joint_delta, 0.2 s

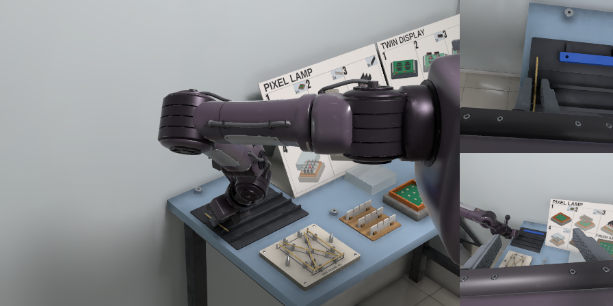R joints 51 54 -28 140 -58 -11 -78, 429 -10 463, 49 79 -37, 85 -53 -2, 110. L joints 68 67 -112 94 -26 -40 -40, 504 444 25, 48 34 -81, 59 -81 1, 13. Torso joints 812. Base. Camera -803 468 991, 86 -3 -51, -4 -100 0

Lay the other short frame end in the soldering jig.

L500501500500499501500487 B500500500
